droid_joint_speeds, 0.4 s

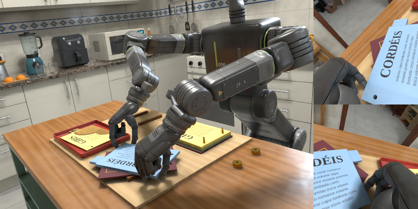R joints 104 14 -115 79 -120 61 -69, 638 -29 34, 12 23 -97, 90 -44 1, 22, tips 15 21 124, 15 72 125, 6 44 69, -10 40 61, -21 40 55. L joints 100 27 -112 53 118 -40 -8, 695 178 33, -5 -13 -99, -90 44 -1, 19, tips 14 -22 124, 15 -69 125, 7 -44 69, -10 -40 61, -21 -40 56. Torso joints 239. Base. Camera 1058 671 395, -61 -74 -29, -75 65 -12

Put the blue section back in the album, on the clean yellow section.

[0.06, 0.00, 0.04, 0.01, 0.07, 0.05, -0.05, 0.93, 0.000, 0.000, 0.000, 0.000, 0.000, 0.000, 0.000, 0.000, -0.004, 0.000, 0.002, -0.002, -0.002, 0.002, -0.003, 0.08, 0.01, 0.01, 0.05, -0.03, -0.06, 0.06, 0.96, 0.003, 0.002, 0.000, 0.000, 0.000, 0.000, 0.000, 0.000, -0.004, -0.002, -0.003, -0.004, -0.001, -0.003, -0.004, 0.000, 0.000, 0.000, 0.000]
